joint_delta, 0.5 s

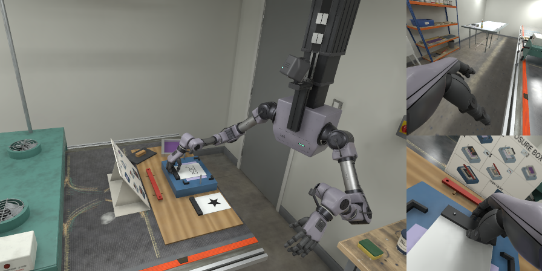R joints 3 42 93 35 -63 21, 493 -522 85, -4 10 -99, 96 -28 -7, 23, tips 15 30 124, 22 67 126, 5 67 125, -11 40 61, -27 37 55. L joints 16 38 120 38 -78 64, 559 351 308, 30 -54 -79, -87 -50 1, 96, tips 15 12 123, 26 -105 124, 5 -106 125, -16 -106 122, -40 -102 103. Torso joints 549. Base. Camera 1353 708 1095, -59 -67 -44, -77 63 7

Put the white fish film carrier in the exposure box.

R501500499501498499505t500497500i500504500m500503500r500500500l500500500 L500499500500500500500t500500500i500500500m500500500 B500500500
